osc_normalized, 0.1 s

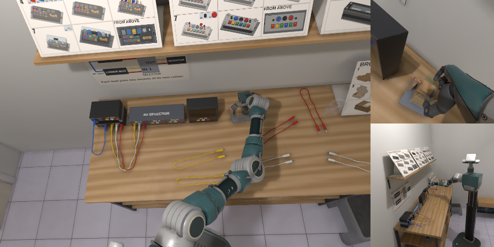R 70 -814 80, 5 6 -100, 57 -82 -2, 40, tips 16 8 117, 15 80 114, 6 45 63, -10 43 56, -22 41 51. Base. Camera -33 -163 1276, 25 -34 -91, -90 -42 -10

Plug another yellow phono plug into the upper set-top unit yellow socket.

[-0.001, 0.000, -0.004, 0.000, 0.000, 0.000, 0.49, 0.000, 0.000, 0.000, 0.000, 0.000, 0.000, 0.000, 0.000, 0.000, 0.000, 0.000, 0.000, 0.000, 0.000, 0.000, 0.000, 0.000, 0.000]
